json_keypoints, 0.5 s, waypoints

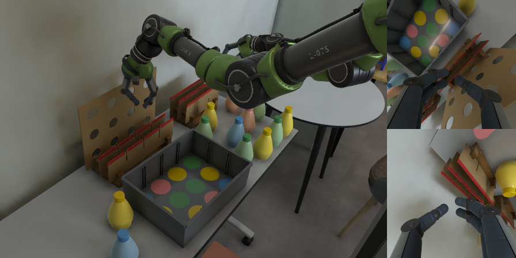R 626 -482 242, 71 21 -68, -58 71 -40, 13, tips 0 -15 144, 12 15 145, -12 15 145. L 688 11 291, -8 -1 -100, 90 43 -8, 10, tips 0 14 143, 12 -14 145, -12 -14 145. Base. Camera 170 751 898, 32 -72 -62, -88 -47 8
{"right": {"points": [541.0, -507.2, 323.1, 635.4, -493.9, 248.5, 616.4, -470.8, 235.6], "thumb": [0.0, -14.7, 143.7], "index": [11.5, 15.0, 145.3], "middle": [-11.5, 15.0, 145.3]}, "left": {"points": [696.7, 13.1, 410.5, 701.2, 17.9, 289.7, 673.9, 4.8, 292.0], "thumb": [0.0, 13.7, 143.5], "index": [11.5, -13.8, 145.2], "middle": [-11.5, -13.8, 145.2]}, "base": [0.0, 0.0, 0.000]}

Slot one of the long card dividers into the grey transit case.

{"right": {"points": [626.6, -455.6, 391.8, 666.8, -411.1, 286.2, 630.0, -403.1, 282.4], "thumb": [0.0, -18.2, 145.8], "index": [11.5, 17.0, 146.6], "middle": [-11.5, 17.0, 146.6]}, "left": {"points": [689.2, -43.2, 421.5, 709.4, -36.8, 301.9, 672.0, -31.8, 301.8], "thumb": [0.0, 18.1, 145.3], "index": [11.5, -17.3, 146.1], "middle": [-11.5, -17.3, 146.1]}, "base": [0.1, 0.2, 0.000]}
